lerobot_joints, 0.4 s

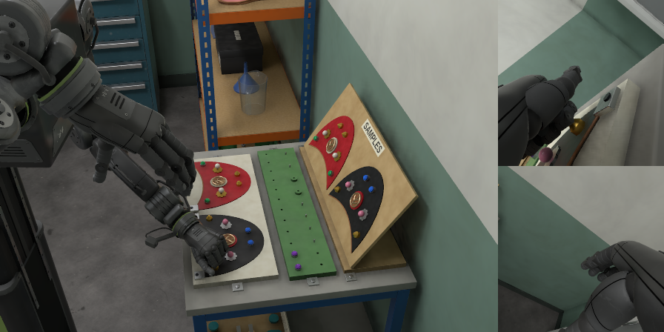R joints 37 122 -8 117 116 -70 20, 365 -391 545, 0 0 -100, 100 0 0, 81, tips 13 -10 103, 18 89 104, 3 90 105, -11 90 102, -24 88 86. L joints -9 13 -41 92 -26 -7 21, 389 -34 -7, 50 -25 -83, -58 62 -53, 0, tips 45 -84 66, 20 -39 47, 4 -38 44, -10 -35 39, -24 -37 41. Torso joints 903. Base. Camera 517 -871 923, -6 80 -60, 100 5 -2
{"right_j1.pos": 37.1, "right_j2.pos": 121.6, "right_j3.pos": -8.1, "right_j4.pos": 117.5, "right_j5.pos": 116.1, "right_j6.pos": -69.7, "right_j7.pos": 20.4, "right_grip.pos": 100, "right_thumb_x.pos": 12.5, "right_thumb_y.pos": -10.3, "right_thumb_z.pos": 103.3, "right_index_x.pos": 17.8, "right_index_y.pos": 89.0, "right_index_z.pos": 104.3, "right_middle_x.pos": 3.3, "right_middle_y.pos": 89.6, "right_middle_z.pos": 105.3, "right_ring_x.pos": -10.5, "right_ring_y.pos": 89.9, "right_ring_z.pos": 102.2, "right_little_x.pos": -23.7, "right_little_y.pos": 87.8, "right_little_z.pos": 85.8, "left_j1.pos": -9.1, "left_j2.pos": 13.3, "left_j3.pos": -40.7, "left_j4.pos": 92.1, "left_j5.pos": -25.8, "left_j6.pos": -7.4, "left_j7.pos": 20.7, "left_grip.pos": 0, "left_thumb_x.pos": 44.9, "left_thumb_y.pos": -83.9, "left_thumb_z.pos": 65.6, "left_index_x.pos": 19.7, "left_index_y.pos": -39.3, "left_index_z.pos": 47.2, "left_middle_x.pos": 4.3, "left_middle_y.pos": -37.7, "left_middle_z.pos": 44.4, "left_ring_x.pos": -10.1, "left_ring_y.pos": -35.5, "left_ring_z.pos": 39.2, "left_little_x.pos": -24.1, "left_little_y.pos": -36.8, "left_little_z.pos": 40.8, "t1.pos": 903.1, "forward.pos": 0.0, "left.pos": 0.0, "turn_left.pos": 0.0}

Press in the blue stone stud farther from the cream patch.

{"right_j1.pos": 37.0, "right_j2.pos": 121.6, "right_j3.pos": -8.1, "right_j4.pos": 117.5, "right_j5.pos": 116.1, "right_j6.pos": -69.6, "right_j7.pos": 20.4, "right_grip.pos": 100, "right_thumb_x.pos": 12.5, "right_thumb_y.pos": -10.3, "right_thumb_z.pos": 103.3, "right_index_x.pos": 17.8, "right_index_y.pos": 89.0, "right_index_z.pos": 104.3, "right_middle_x.pos": 3.3, "right_middle_y.pos": 89.6, "right_middle_z.pos": 105.3, "right_ring_x.pos": -10.6, "right_ring_y.pos": 89.9, "right_ring_z.pos": 102.2, "right_little_x.pos": -23.7, "right_little_y.pos": 87.8, "right_little_z.pos": 85.8, "left_j1.pos": -1.4, "left_j2.pos": 21.1, "left_j3.pos": -41.8, "left_j4.pos": 91.9, "left_j5.pos": -18.5, "left_j6.pos": -7.7, "left_j7.pos": 24.3, "left_grip.pos": 0, "left_thumb_x.pos": 44.9, "left_thumb_y.pos": -83.8, "left_thumb_z.pos": 65.7, "left_index_x.pos": 19.7, "left_index_y.pos": -40.3, "left_index_z.pos": 46.0, "left_middle_x.pos": 4.3, "left_middle_y.pos": -39.9, "left_middle_z.pos": 43.2, "left_ring_x.pos": -10.1, "left_ring_y.pos": -36.5, "left_ring_z.pos": 40.2, "left_little_x.pos": -25.1, "left_little_y.pos": -36.8, "left_little_z.pos": 40.8, "t1.pos": 903.6, "forward.pos": 0.0, "left.pos": 0.1, "turn_left.pos": 0.0}
